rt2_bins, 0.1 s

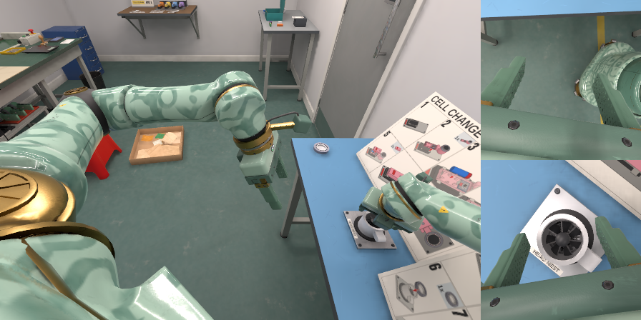R 614 -26 70, 46 1 -89, 0 -100 -2, 74. L 412 179 219, 18 -39 -90, -91 -40 -1, 76. Base. Head 40 44. Camera 135 53 583, 55 46 -69, 64 -77 0

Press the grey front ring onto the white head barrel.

0 128 123 144 128 128 128 83 130 138 123 127 127 142 79 128 128 128 128 128
